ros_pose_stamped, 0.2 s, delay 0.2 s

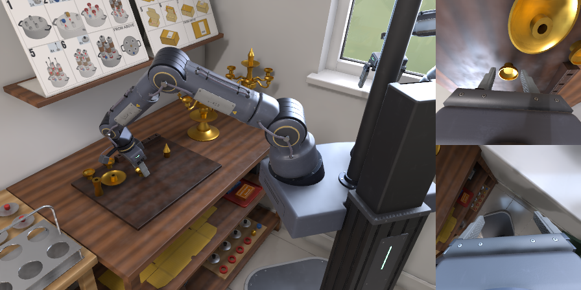R 307 -270 304, 26 -5 -97, -17 -99 0, 110. L 335 594 40, 17 -31 -94, 88 48 0, 55. Base. Camera -704 604 799, 81 -23 -54, -25 -97 3
right_pose: {position: {x: 0.3067, y: -0.2705, z: 0.3042}, orientation: {x: 0.988, y: -0.086, z: 0.130, w: 0.012}}
right_gripper: {position: 0.1100}
left_pose: {position: {x: 0.3346, y: 0.5940, z: 0.0400}, orientation: {x: 0.504, y: 0.845, z: -0.090, w: 0.153}}
left_gripper: {position: 0.0549}
base: {forward: 0.0000, left: 0.0000, turn_left: 0.000}

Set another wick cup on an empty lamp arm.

left_pose: {position: {x: 0.3351, y: 0.5943, z: 0.0400}, orientation: {x: 0.504, y: 0.846, z: -0.088, w: 0.151}}
left_gripper: {position: 0.0022}
